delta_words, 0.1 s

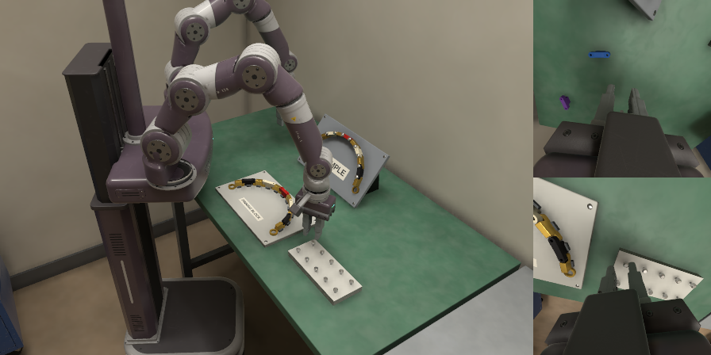R 129 839 915, 0 100 -1, 88 0 -47, 23. L 68 798 1459, 0 100 0, -77 0 -64, 26. Base. Camera 1753, 0 59 81, 100 -1 0

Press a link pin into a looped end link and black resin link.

R right 0 L down 1 near 1
